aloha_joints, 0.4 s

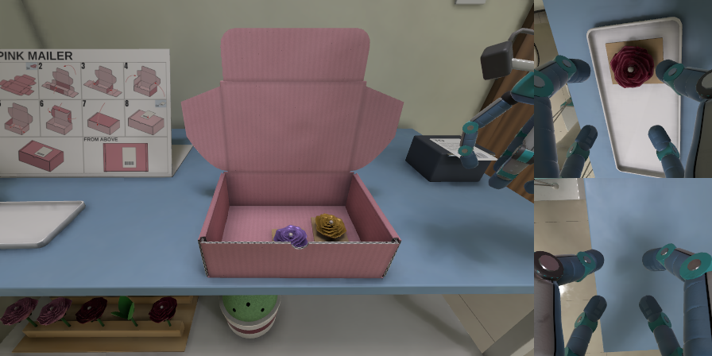R joints 49 68 -45 120 83 -88 105, 397 -280 154, 4 12 -99, 69 -72 -6, 45, tips 0 -29 123, 29 0 123, 0 29 123, -29 0 123. L joints 65 67 -76 57 -88 90 41, 472 551 98, -27 10 -96, 77 62 -15, 70, tips 0 42 123, 41 0 123, 0 -42 123, -41 0 123. Torso joints 453. Base. Head 0 32. Camera 166 0 288, 85 0 -53, 0 -100 0
[1.133, 1.165, -1.318, 1.001, -1.542, 1.576, 0.714, 0.55, 0.000, 0.042, 0.123, 0.041, 0.000, 0.123, 0.000, -0.042, 0.123, -0.041, 0.000, 0.123, 0.854, 1.190, -0.789, 2.100, 1.454, -1.541, 1.832, 0.35, 0.000, -0.029, 0.123, 0.029, 0.000, 0.123, 0.000, 0.029, 0.123, -0.029, 0.000, 0.123, 0.453, 0.000, 0.000, 0.000, -0.001, 0.557]

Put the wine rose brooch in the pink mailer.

[1.047, 1.158, -1.316, 1.011, -1.550, 1.459, 0.794, 0.55, 0.000, 0.041, 0.123, 0.042, 0.000, 0.123, 0.000, -0.042, 0.123, -0.042, 0.000, 0.123, 0.854, 1.189, -0.789, 2.100, 1.454, -1.541, 1.832, 0.36, 0.000, -0.029, 0.124, 0.029, 0.000, 0.124, 0.000, 0.029, 0.124, -0.029, 0.000, 0.124, 0.453, 0.000, 0.000, 0.001, 0.000, 0.557]
